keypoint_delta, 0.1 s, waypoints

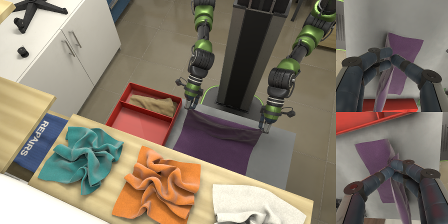R 29 1003 573, -6 99 -15, 50 16 85, 0, tips 0 -6 144, 12 6 145, -12 6 146. L 327 996 452, -6 99 -15, -24 -16 -96, 0, tips 0 7 143, 12 -8 145, -12 -8 145. Base. Camera 1183, -7 88 48, 100 8 0

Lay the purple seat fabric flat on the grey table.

R507516517501501502501501502t500505498i500497498m500496499 L507517516501501504501501504t500497499i500502499m500502499 B500500500
